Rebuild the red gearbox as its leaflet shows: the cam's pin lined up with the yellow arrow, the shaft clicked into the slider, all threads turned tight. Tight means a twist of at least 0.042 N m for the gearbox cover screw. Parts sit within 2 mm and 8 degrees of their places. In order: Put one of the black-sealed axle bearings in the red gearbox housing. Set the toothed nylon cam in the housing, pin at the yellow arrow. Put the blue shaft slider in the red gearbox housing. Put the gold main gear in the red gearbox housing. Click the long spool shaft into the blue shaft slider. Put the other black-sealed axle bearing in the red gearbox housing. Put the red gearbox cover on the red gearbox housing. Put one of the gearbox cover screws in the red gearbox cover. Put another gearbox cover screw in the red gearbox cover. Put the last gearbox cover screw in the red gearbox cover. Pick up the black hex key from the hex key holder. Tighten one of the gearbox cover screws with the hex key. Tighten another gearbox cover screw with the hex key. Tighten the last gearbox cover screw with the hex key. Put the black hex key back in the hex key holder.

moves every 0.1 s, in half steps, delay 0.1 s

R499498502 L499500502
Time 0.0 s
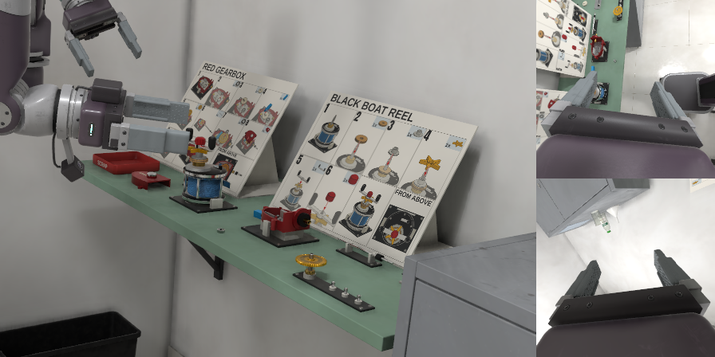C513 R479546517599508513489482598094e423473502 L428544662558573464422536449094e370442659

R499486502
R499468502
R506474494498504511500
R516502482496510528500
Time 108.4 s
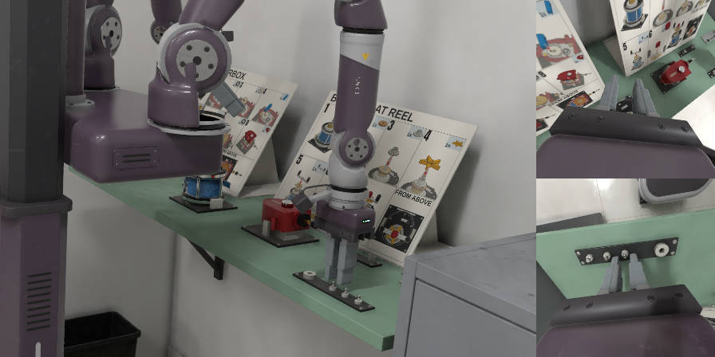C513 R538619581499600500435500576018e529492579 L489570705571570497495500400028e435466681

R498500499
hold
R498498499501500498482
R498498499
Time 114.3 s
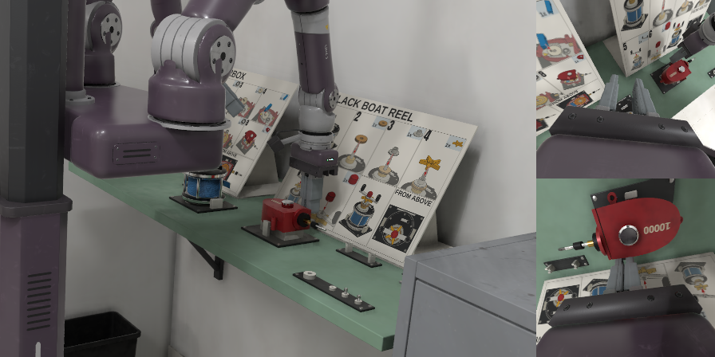C513 R528609653502600502440499580005e510490624 L489570705571570497495500400028e435466682

hold
hold
hold
hold
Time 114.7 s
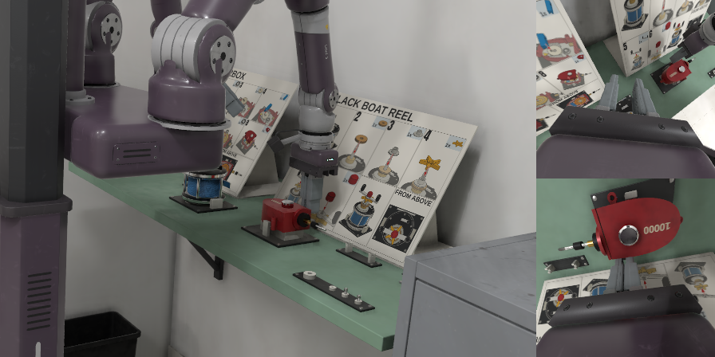C513 R528609653502600502440499580005e510490624 L489570705571570497495500400028e435466682

R500498500500500500510
R500498500500498500505
hold
hold
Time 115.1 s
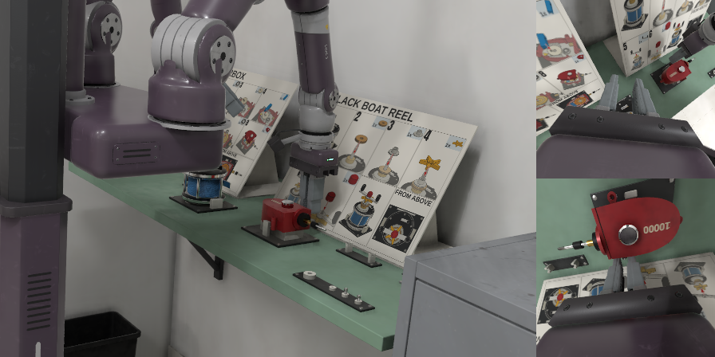C513 R529609653502600502439499580010e510490624 L489570705571570497495500400028e435466682

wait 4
R500498496
hold
hold
hold
R499480497
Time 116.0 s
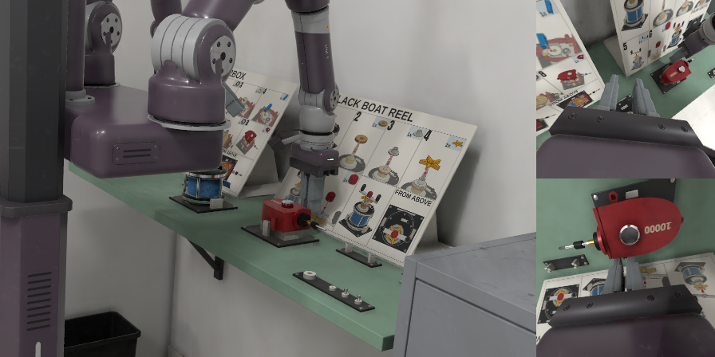C513 R529609653502600502439499580010e510490624 L489570705571570497495500400028e435466682

R501464494501502503500
R506466472506504510500
R516480445511506517512
R532494420520508518500
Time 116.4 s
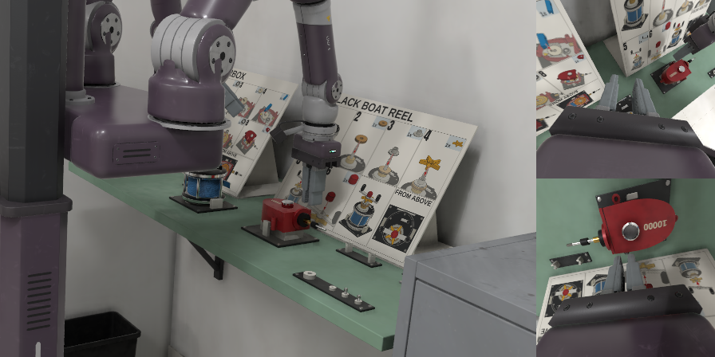C513 R529604649497600505441494581011e513485617 L488570705571570497495500400028e435466682

R547502405526512514500
R555506398527516505500
R556506396521518495500
R554506393512518486500
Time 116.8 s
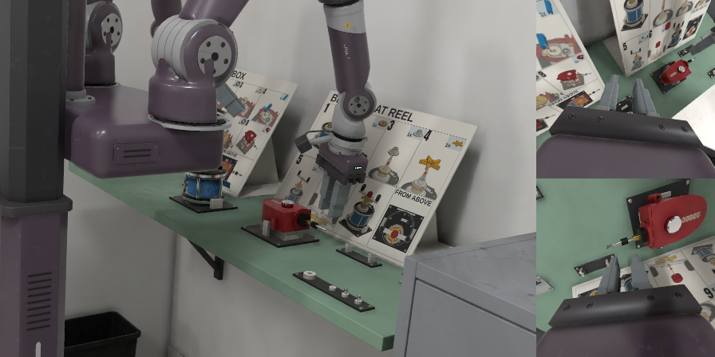C513 R540604631490597524450474583022e521486598 L489570705571570497495500400028e435466682

R547506389504516484500
R533508384497514485500
R519510381489510487500
R502510383481496490500
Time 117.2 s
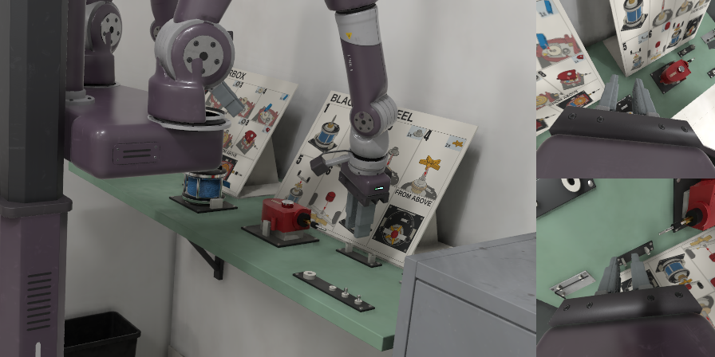C513 R549606608503596528458476587022e520487581 L489570705571570497495500400028e435466682

R486512388473480495500
R475510403470472500500
R473508415471472503500
R475506432478478504500
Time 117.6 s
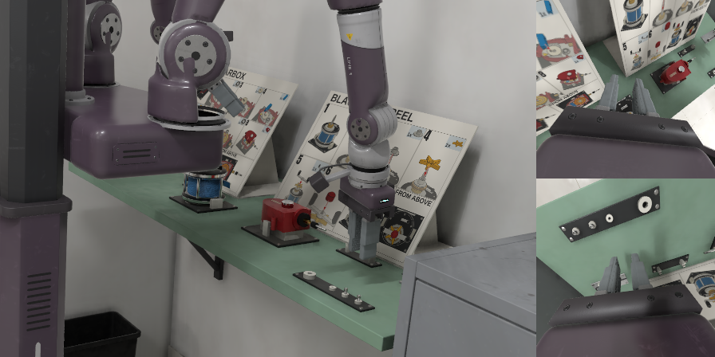C513 R548608588504599515448490585022e522485576 L489570705571570497495500400028e435466682

R478504447482482504500
R483502464486488504500
R487502477492492502500
R491502488
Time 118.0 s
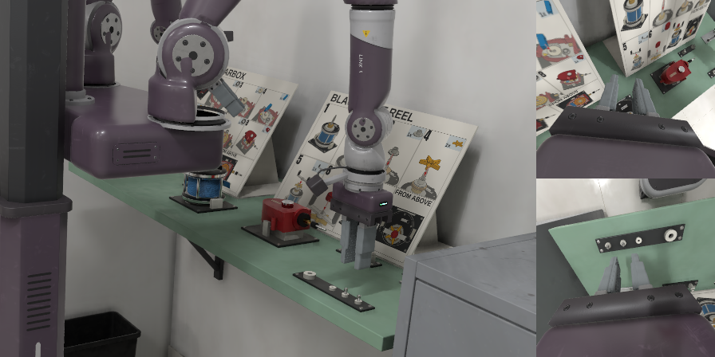C513 R544608575500600502437499578022e532482573 L489570705571570497495500400028e435466682

R494502494497498501500
R495500497
hold
hold
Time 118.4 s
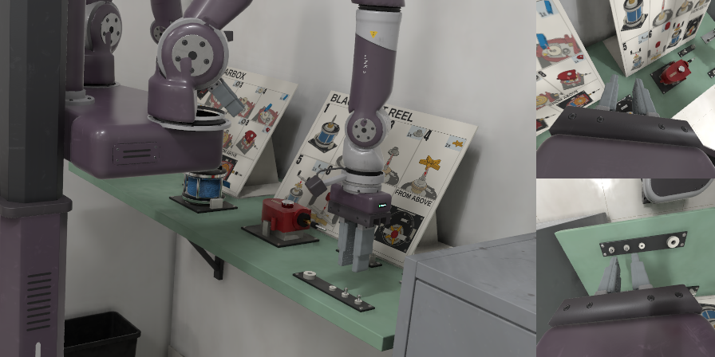C513 R543609574499600500436499577022e534482573 L489570705571570497495500400028e435466682

hold
hold
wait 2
R497498501
hold
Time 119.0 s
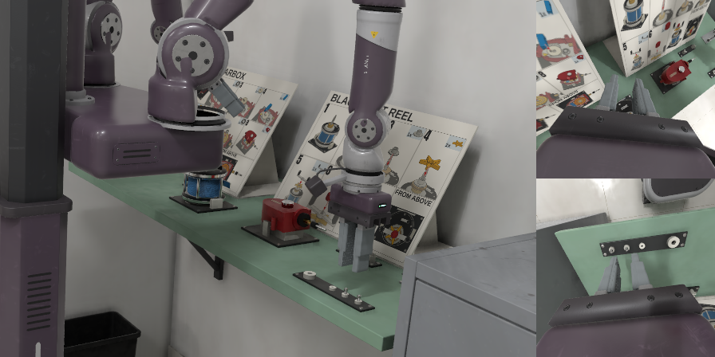C513 R543609574499600500436499577022e534482573 L489570705571570497495500400028e435466682

hold
hold
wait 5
R499510502500498500495
R500522504499498497500
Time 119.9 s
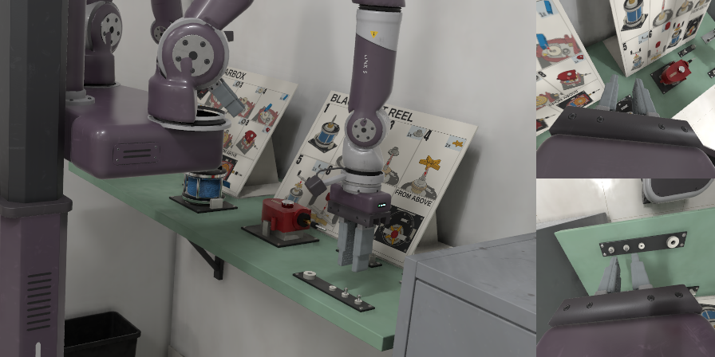C513 R543609574499600500436499577022e534483573 L489570705571570497495500400028e435466682

R499530506
R500530504
R499528502
R498522499
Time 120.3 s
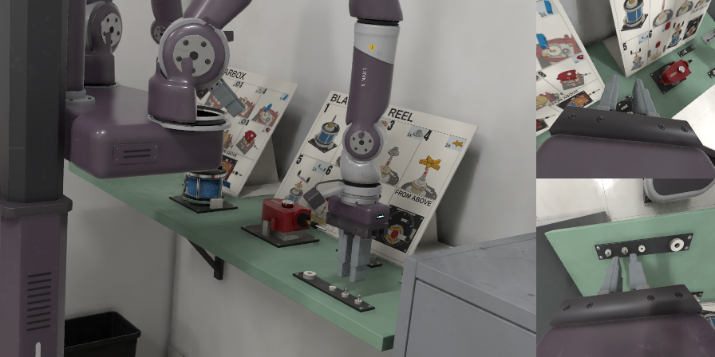C513 R543616576500600500435500576017e534490574 L489570705571570497495500400028e435466682

R498514499
R500508500
hold
hold
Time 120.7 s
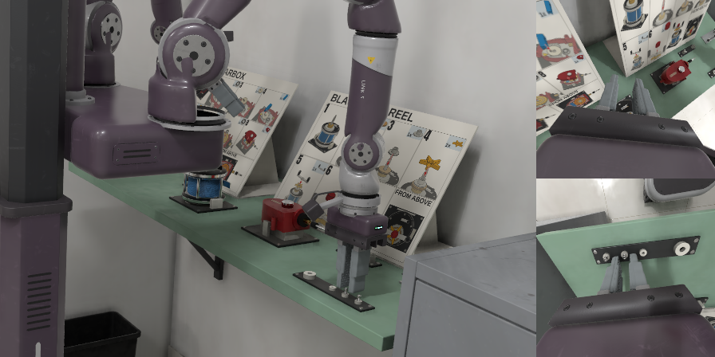C513 R543619576501600500435500576017e534492574 L489570705571570497495500400028e435466682

hold
R498498499500500500483
hold
hold
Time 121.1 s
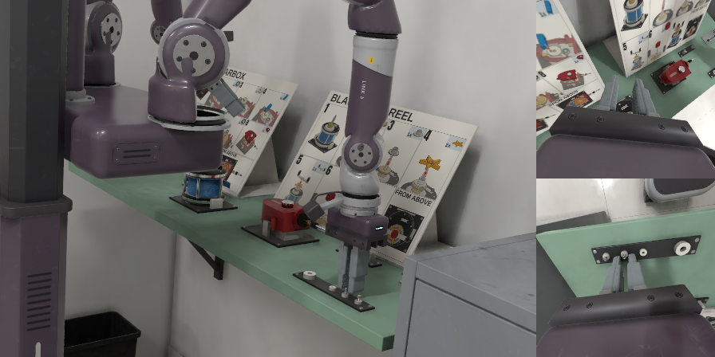C513 R543619576500600500435500576006e534492575 L489570705571570497495500400028e435466682

R498500499
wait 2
R497482501
R494466506500496500500
R486462531500484500500
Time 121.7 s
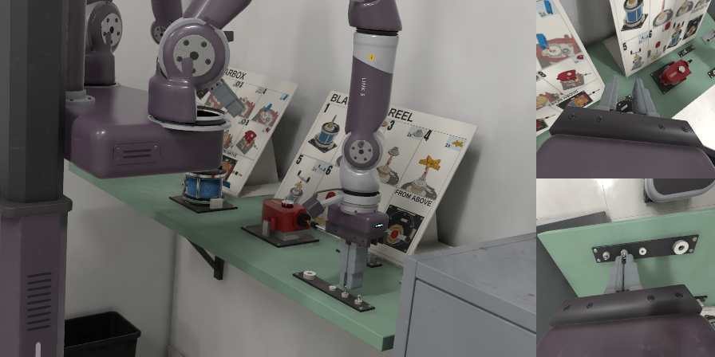C513 R543615576501600500435501576005e534489575 L489570705571570497495500400028e435466682

R472466560500470500500
R461468593500458500500
R455470612502448501500
R450472621501442503500
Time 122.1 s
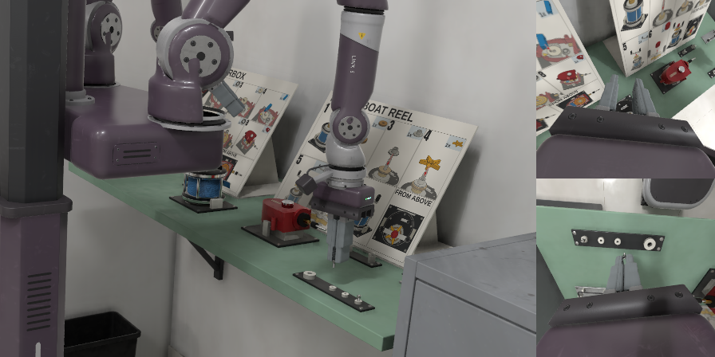C513 R535609593501600499416501555005e528482590 L489570705571570497495500400028e435466682

R453472620502442501500
R457474613502448501500
R462474604504452502500
R467478594504458502500
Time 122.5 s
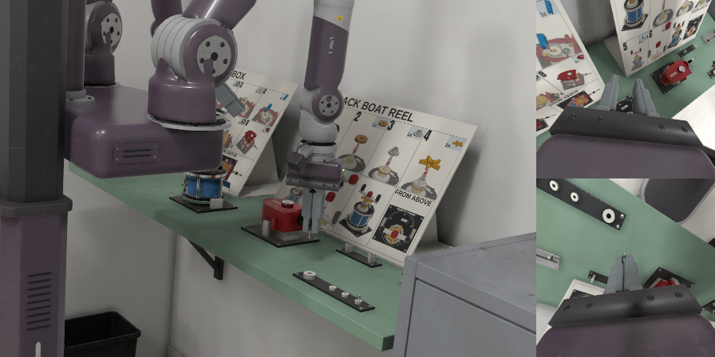C513 R526605612501600499403501524005e521479606 L489570705571570497495500400028e435466682

R473480576502464501500
R476482565502470501500
R479484559500474500500
R475484566500470500500
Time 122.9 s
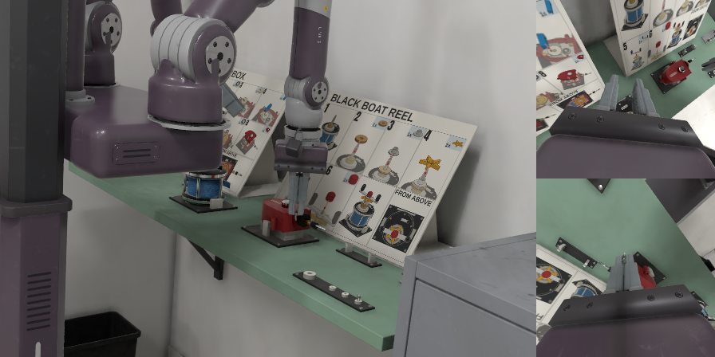C513 R520602627500600501400500499005e513476617 L489570705571570497495500400028e435466681

R466480588500458500500
R454476607500450500500
R451476612500446500500
R455480605502450501500
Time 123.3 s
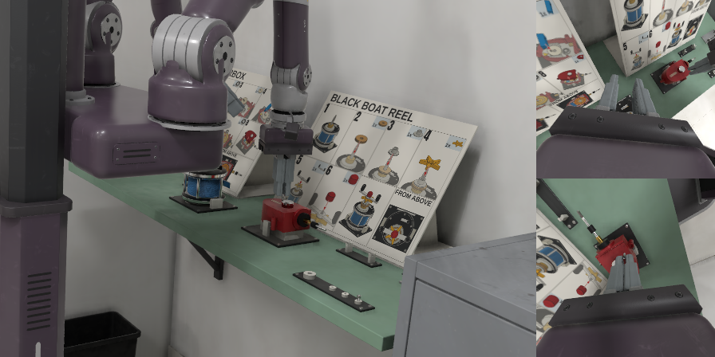C513 R511598649501600499407501464005e500475625 L489570705571570497495500400028e435466681

R461490593502456501500
R468506571502464501500
R482528542502478501500
R490540518502490501500
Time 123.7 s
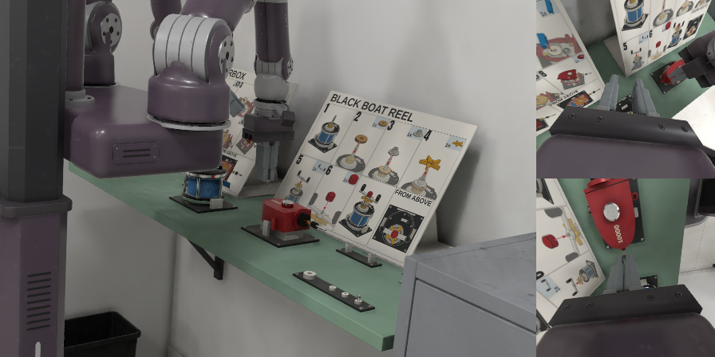C513 R504598664500600499418500442005e494479630 L489570705571570497495500400028e435466681

R498534504
R498522499
R501510498
hold
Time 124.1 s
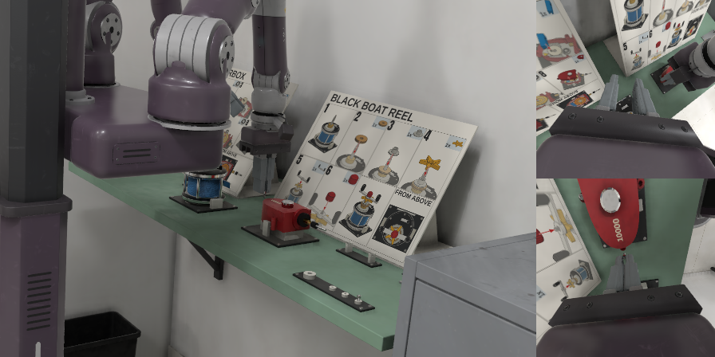C513 R504605665500600500420500440005e494485635 L489570705571570497495500400028e435466681

R499500497
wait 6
R502498496
hold
R500498496
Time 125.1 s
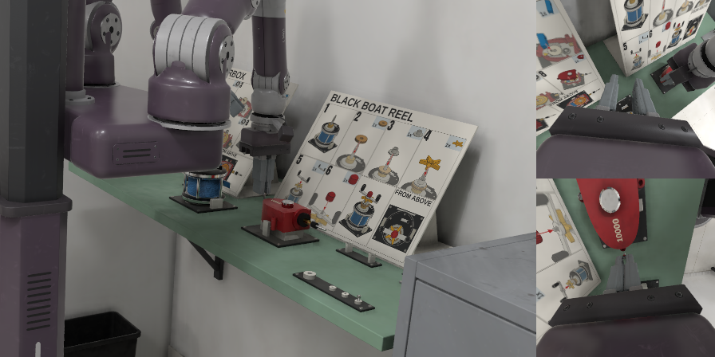C513 R504605665500600500420500440005e495485635 L489570705571570497495500400028e435466682

hold
hold
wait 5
R502498496
R507498495499500502500
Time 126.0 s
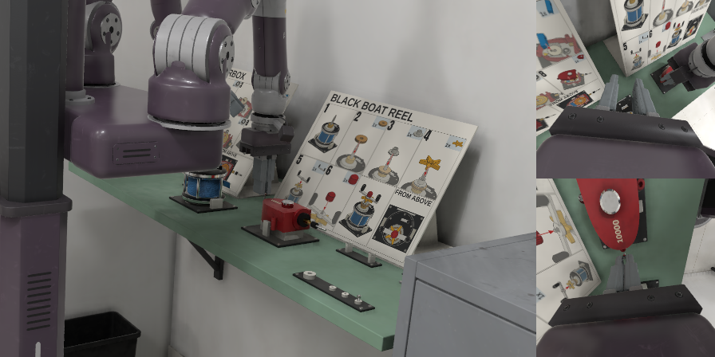C513 R504605665500600500420500440005e495485634 L489570705571570497495500400028e435466682

R507500495
R505506496
R501508498
R499510497
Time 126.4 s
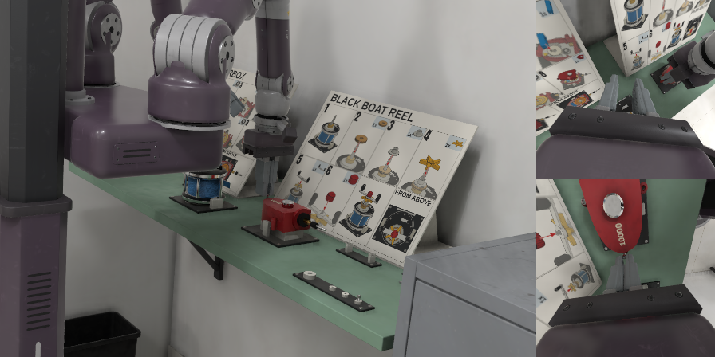C513 R505606664499600499420499440005e496486635 L489570705571570497495500400028e435466682

R499510497
R499510497
R499508497
R499508497
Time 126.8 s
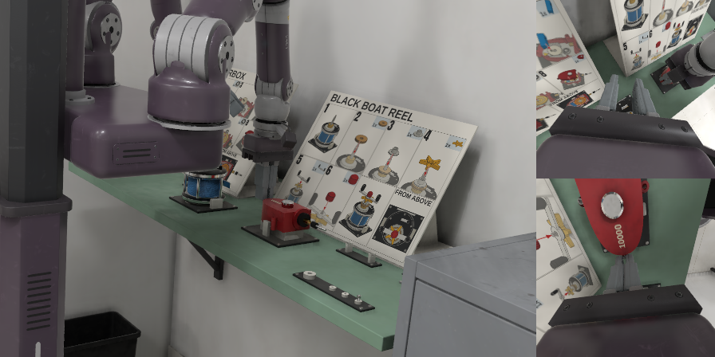C513 R505608664499600499420499440005e496487635 L489570705571570497495500400028e435466682

R499508497
hold
R501498498
hold
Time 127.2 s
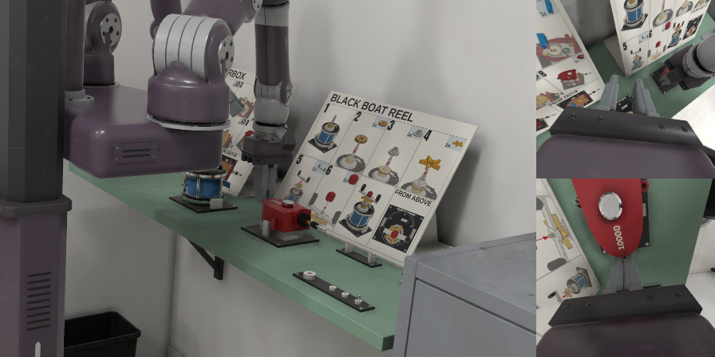C513 R505609664499600499420499440005e496488636 L488570705571570497495500400028e435466682

hold
hold
hold
hold
R500498500500500500510
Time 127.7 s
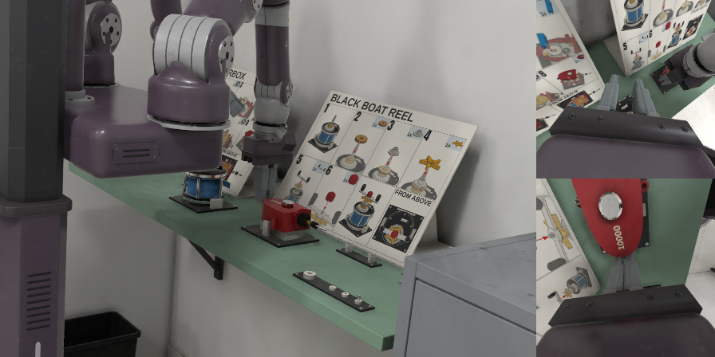C513 R505609664499600499420499440005e496488636 L488570705571570497495500400028e435466682

R500498500500500500505
hold
hold
hold
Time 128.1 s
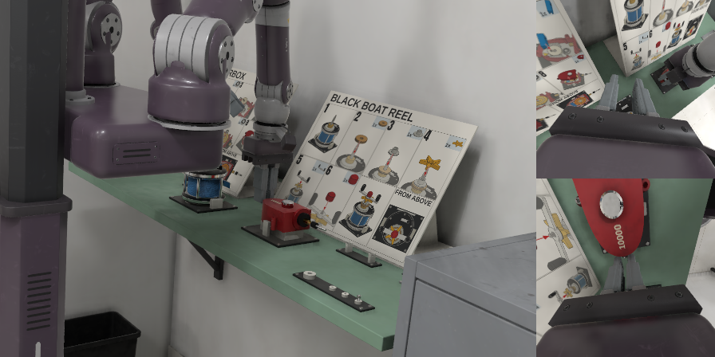C513 R505609664499600499420499440010e496488636 L489570705571570497495500400028e435466682

hold
R501478498
R501458494500500500512
R510444473
R520448447500498500500
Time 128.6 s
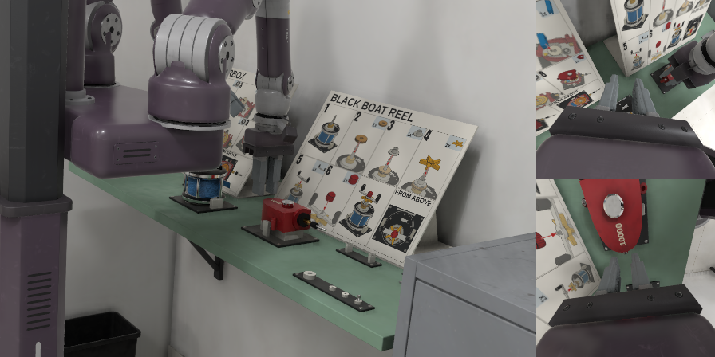C513 R505604664499600499420499440022e496485634 L489570705571570497495500400028e435466682

R533468413
R543494387
R548506374498498499500
R549508372
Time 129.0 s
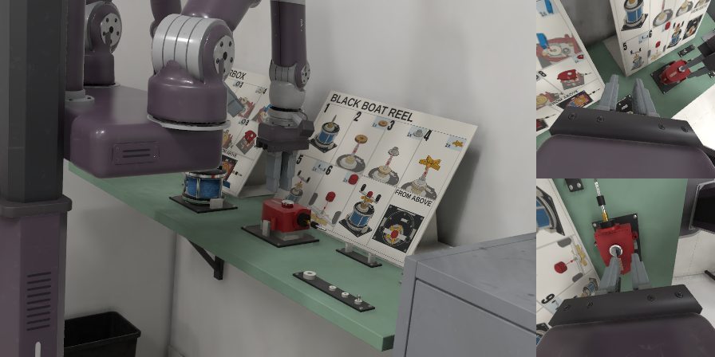C513 R515599642499600500421499439022e504475622 L489570705571570497495500400028e435466682

R550508370498498499500
R548510369498496499500
R548510369
R549510372
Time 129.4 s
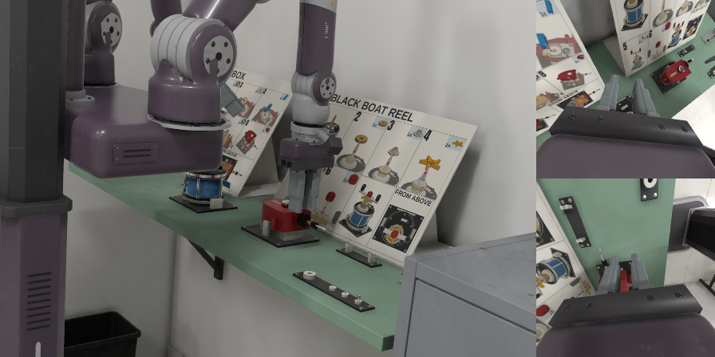C513 R524601619499600500422499438022e514474613 L489570705571570497495500400028e435466682

R551508373500498500500
R552504374
R552502378499498497500
R550502386
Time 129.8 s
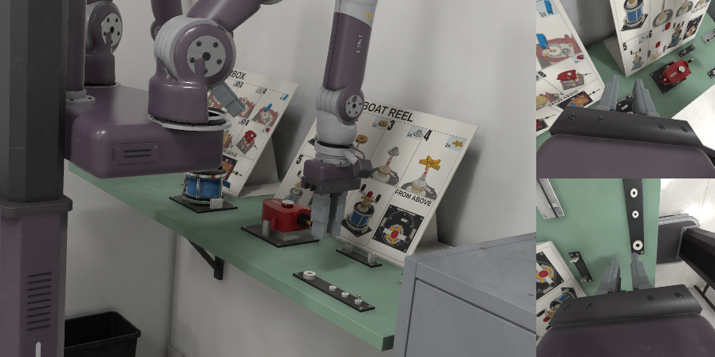C513 R535604590499600501423500436022e531476588 L489570705571570497495500400028e435466682

R546502398496498498500
R541502411
R536504429
R528506445498498499500
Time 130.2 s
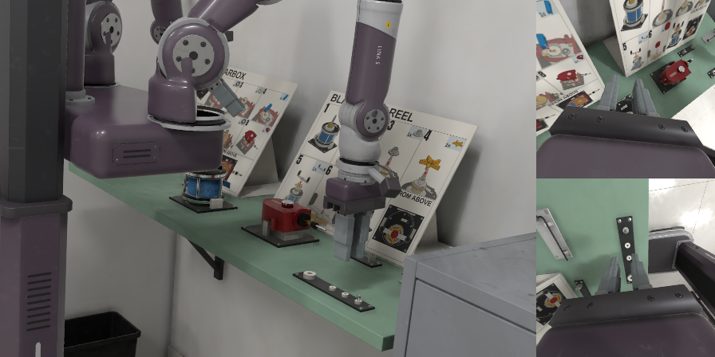C513 R543606572500600501423500436022e536479571 L489570705571570497495500400028e435466682

R518510467
R509512487
R504508497
R503502499
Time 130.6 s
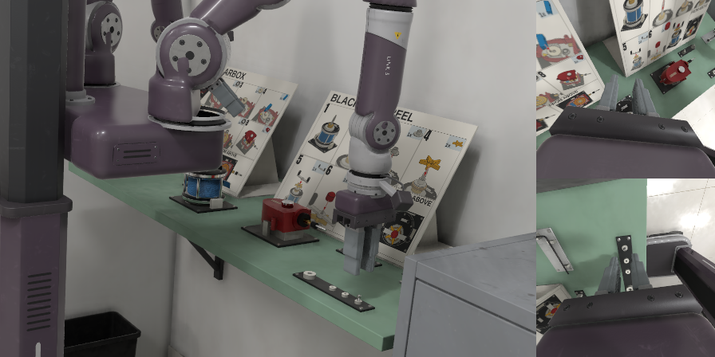C513 R545608568500600501424500435022e537481568 L489570705571570497495500400028e435466682

hold
hold
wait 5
R497498501
hold
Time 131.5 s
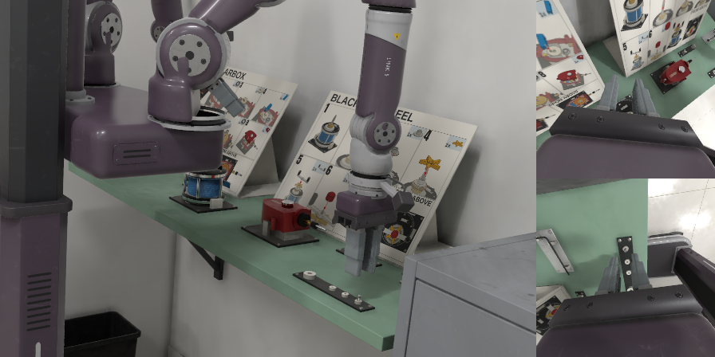C513 R545608568500600500424500435022e537481568 L489570705571570497495500400028e435466682

hold
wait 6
R496510503500500500495
R494522503
R494530503
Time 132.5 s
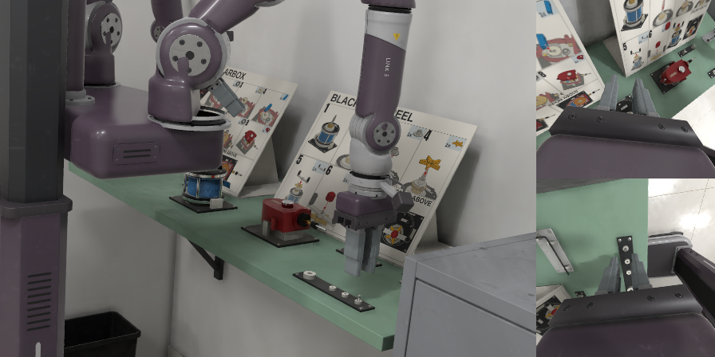C513 R545610569500600500424500435017e537484568 L489570705571570497495500400028e435466682

R495532502
R496528500
R497522501
R500514500499502497500
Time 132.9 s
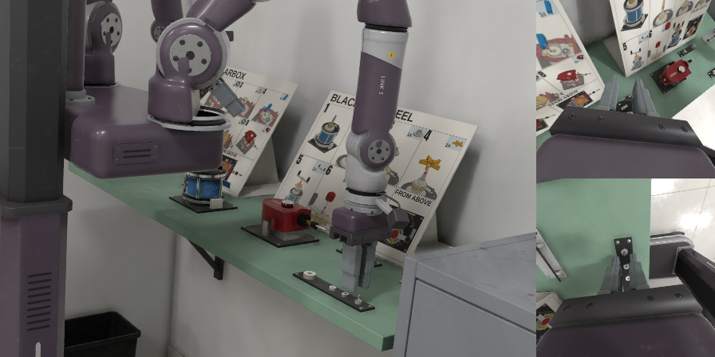C513 R544617569499600500424500435017e537490569 L489570705571570497495500400028e435466682

R500508500
hold
hold
hold
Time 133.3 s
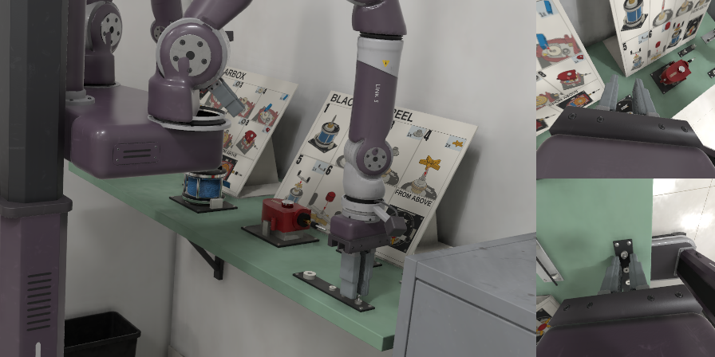C513 R544619569500600500423500436017e535492569 L489570705571570497495500400028e435466682

R498500499500500500483
hold
hold
hold
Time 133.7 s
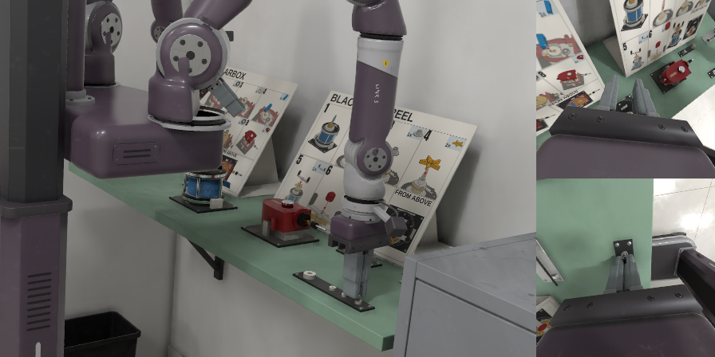C513 R544619569500600500423500436006e535492569 L489570705571570497495500400028e435466682

R498498499
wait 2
R497482501500498500500
R493466508500494500500
R483460532500480500500
R466466559500464500500
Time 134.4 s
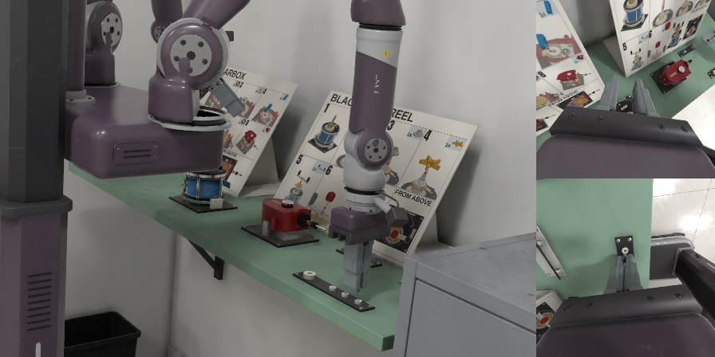C513 R543613572501600500428500431006e533487571 L489570705571570497495500400028e435466682

R451474590500446500500
R441480609502432501500
R434484617502426501500
R433486616502426501500
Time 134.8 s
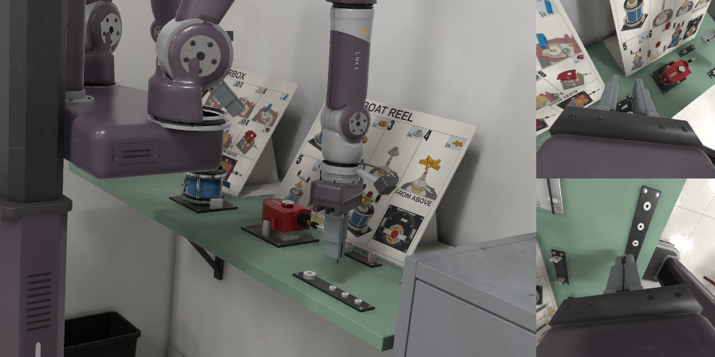C513 R533608593501600499465499406006e521482588 L489570705571570497495500400028e435466682

R433486616504426502500
R433486616504426502500
R434488610503428504500
R440490599502436501500
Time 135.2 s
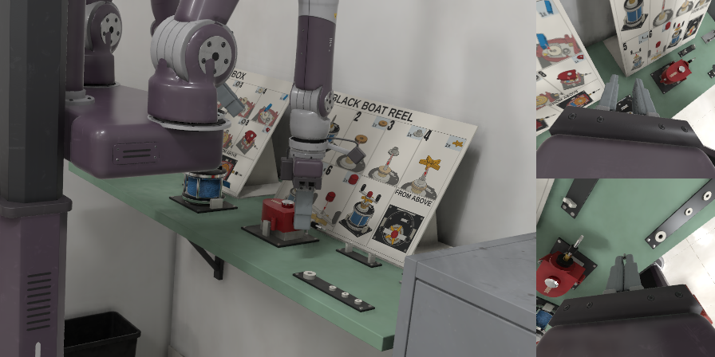C513 R520604616501600499516499401006e512478609 L489570705571570497495500400028e435466682

R454494573502452501500
R469496549504466502500
R477498535503474504500
R480498532502476501500
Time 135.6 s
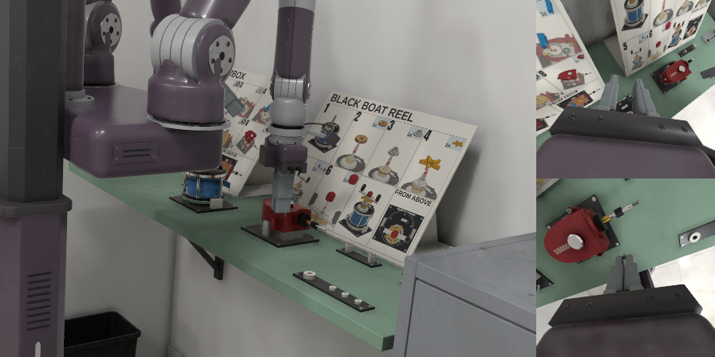C513 R512603629500600500543500410006e507476621 L488570705571570497495500400028e435466681

R482498529500480500500
R484498525500482500500
R485500524500482500500
R488502523502484501500
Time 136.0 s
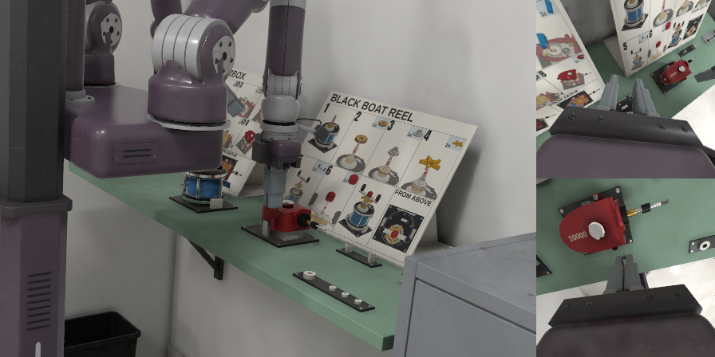C513 R509603635502600500556499417006e503476625 L488570705571570497495500400028e435466682

R492508514501490503500
R497510505
R499508502
hold
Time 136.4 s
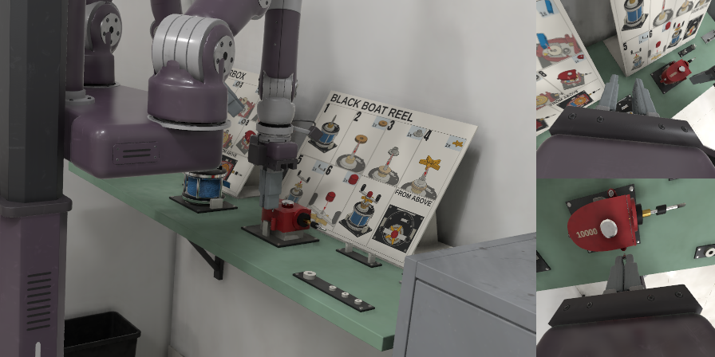C513 R508605637501600500559500419006e503478627 L489570705571570497495500400028e435466682

hold
hold
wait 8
R500498500499498502500
R503500504496498503500
